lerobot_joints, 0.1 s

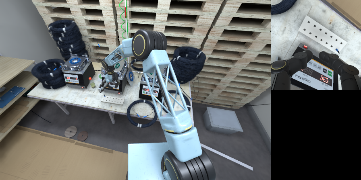R joints -16 52 22 84 -22 50 -61, 726 383 209, -2 0 -100, -28 96 1, 13, tips 0 -19 176, 30 124 157, 0 17 178, -30 124 157. Torso joints 586. Base. Head -2 50. Camera 17 201 989, 65 -2 -76, -4 -100 0
{"j1.pos": -15.5, "j2.pos": 51.7, "j3.pos": 22.3, "j4.pos": 83.9, "j5.pos": -22.3, "j6.pos": 49.6, "j7.pos": -61.3, "grip.pos": 9, "thumb_x.pos": 0.0, "thumb_y.pos": -19.2, "thumb_z.pos": 175.9, "index_x.pos": 30.3, "index_y.pos": 124.4, "index_z.pos": 157.3, "middle_x.pos": 0.0, "middle_y.pos": 17.1, "middle_z.pos": 177.6, "ring_x.pos": -30.3, "ring_y.pos": 124.4, "ring_z.pos": 156.9, "t1.pos": 585.6, "forward.pos": 0.0, "left.pos": 0.0, "turn_left.pos": 0.0, "pan.pos": -2.1, "tilt.pos": 49.6}

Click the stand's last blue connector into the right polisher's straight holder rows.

{"j1.pos": -19.3, "j2.pos": 57.0, "j3.pos": 21.4, "j4.pos": 78.2, "j5.pos": -23.2, "j6.pos": 49.5, "j7.pos": -59.7, "grip.pos": 9, "thumb_x.pos": 0.0, "thumb_y.pos": -19.3, "thumb_z.pos": 175.9, "index_x.pos": 30.3, "index_y.pos": 123.9, "index_z.pos": 157.6, "middle_x.pos": 0.0, "middle_y.pos": 17.8, "middle_z.pos": 178.1, "ring_x.pos": -30.3, "ring_y.pos": 123.8, "ring_z.pos": 157.6, "t1.pos": 585.6, "forward.pos": 0.1, "left.pos": 0.0, "turn_left.pos": 0.0, "pan.pos": -2.1, "tilt.pos": 49.5}
